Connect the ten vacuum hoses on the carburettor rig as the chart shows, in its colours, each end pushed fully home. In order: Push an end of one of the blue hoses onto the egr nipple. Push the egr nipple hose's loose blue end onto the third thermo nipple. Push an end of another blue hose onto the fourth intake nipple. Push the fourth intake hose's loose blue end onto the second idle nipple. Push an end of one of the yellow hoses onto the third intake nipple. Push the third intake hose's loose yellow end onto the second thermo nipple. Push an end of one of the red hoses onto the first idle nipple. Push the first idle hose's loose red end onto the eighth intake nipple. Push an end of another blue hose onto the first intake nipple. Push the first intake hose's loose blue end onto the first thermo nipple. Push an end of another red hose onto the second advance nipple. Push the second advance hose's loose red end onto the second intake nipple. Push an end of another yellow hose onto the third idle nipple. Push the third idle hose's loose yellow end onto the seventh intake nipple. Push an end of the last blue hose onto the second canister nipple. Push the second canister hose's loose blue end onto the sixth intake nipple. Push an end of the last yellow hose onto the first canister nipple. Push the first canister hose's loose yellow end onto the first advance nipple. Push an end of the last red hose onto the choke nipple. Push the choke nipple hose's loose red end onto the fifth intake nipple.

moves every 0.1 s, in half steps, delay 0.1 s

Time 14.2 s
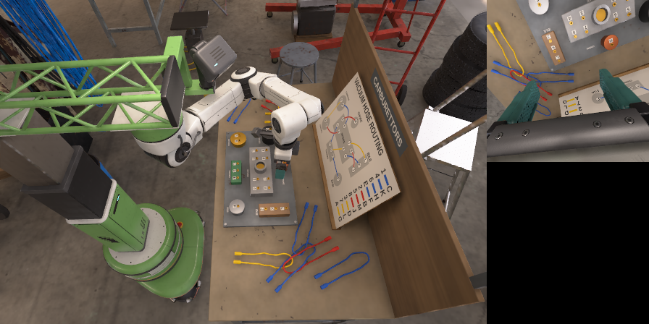C557 R514703371497600507522493597094e487671441

R530574455523564512500e565484441
R529582457527570514500e569484427
R529586461531574515500e568484417
R528588470533578516500e563482414
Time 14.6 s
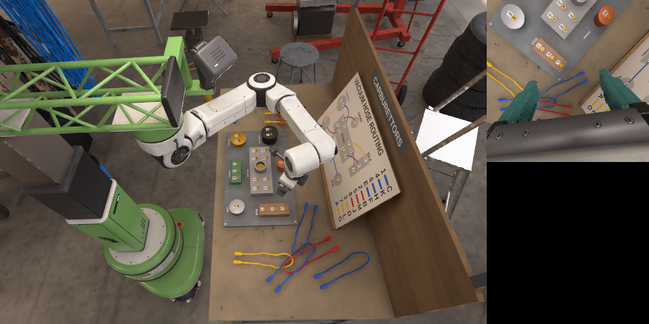C557 R521719362495596527565482574094e500669428

R530584479536578518500e559480409
R533576488539578517500e553478408
R536566494539574517500e544478410
R538556500539570517500e537482415
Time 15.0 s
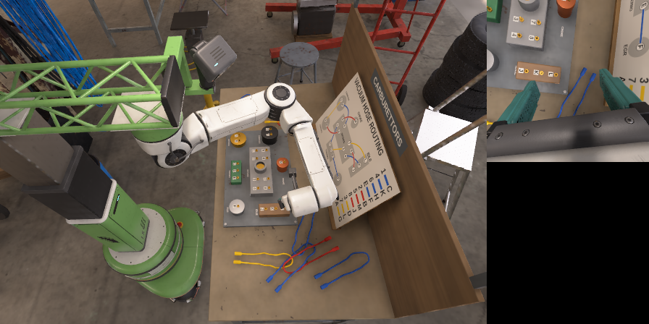C557 R528737358506585552596480521094e513665408

R540542504537562516500
R539530505535554515500e523488429
R537520504530544512500e518486438
R531512503525536509500e512488451
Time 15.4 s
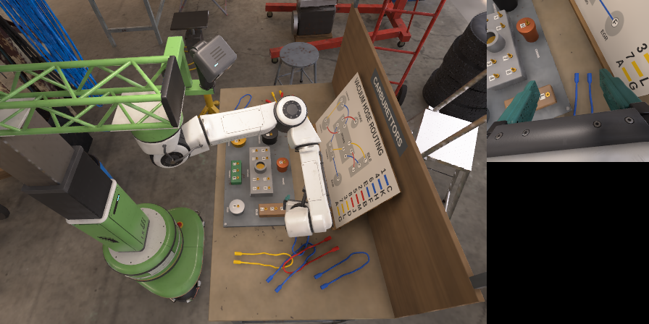C557 R537746359525569568595494471094e520661388

R522508502517524506500e507492466
R513504501511514502500
R504500500504506500500
R500498500
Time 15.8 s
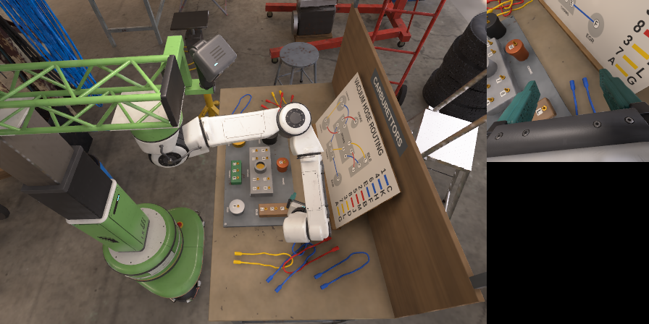C557 R540747359532563571591500459094e521660384

hold
hold
R501530503500500500460
R502562504500500500460
R500578504500498500460
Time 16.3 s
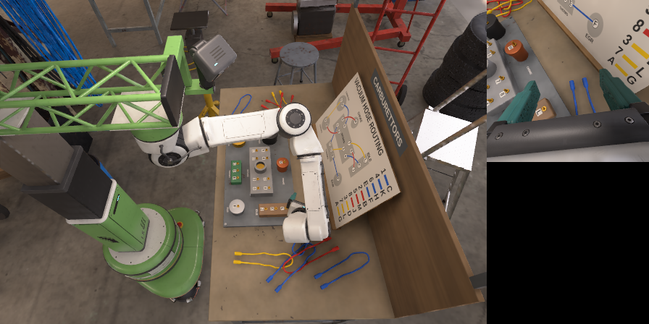C557 R541749359532563571591500459094e521661383

R500572504
R501564503500500500460e499540487
R502552501499500502460e499530487
R502530501500500500460
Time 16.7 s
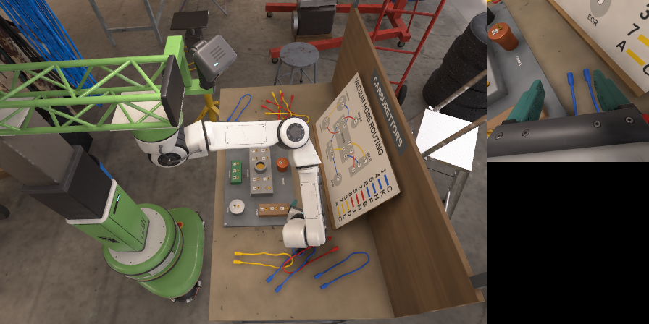C557 R541765360532563571591500459072e520673380

R499510502498500499466
hold
R500498500
hold
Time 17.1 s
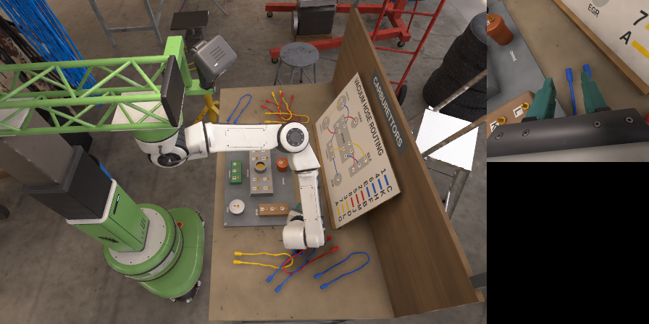C557 R541769361531563571591500460036e520675380

hold
hold
R507516519
R516532538502498501500
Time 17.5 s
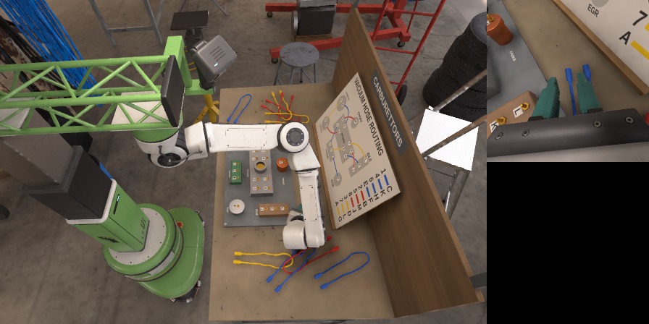C557 R541769361532563571591500460029e520675380

R516540543
R512538533500498500500
R510534522
R506528513
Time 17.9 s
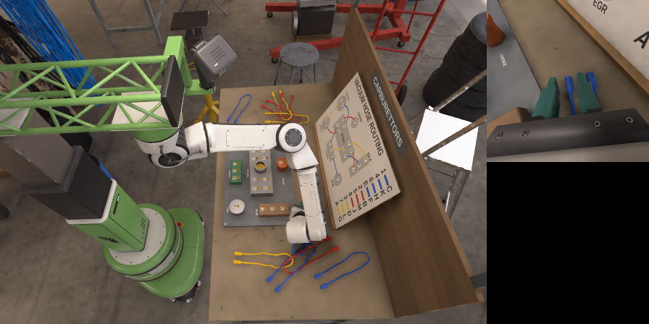C557 R544777369530563572592500461029e519680383

R502516504
hold
hold
R499500502500500500470
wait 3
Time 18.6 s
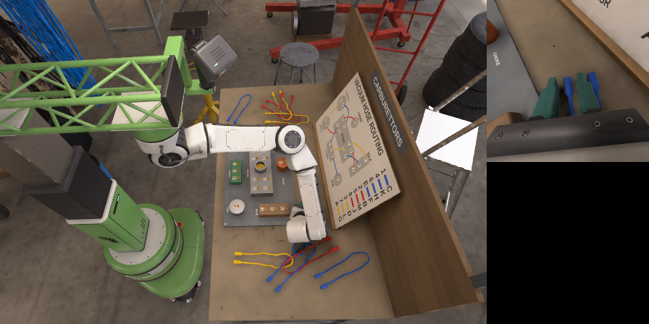C557 R545780370530563572592500461029e518682384

R500500500
hold
hold
hold
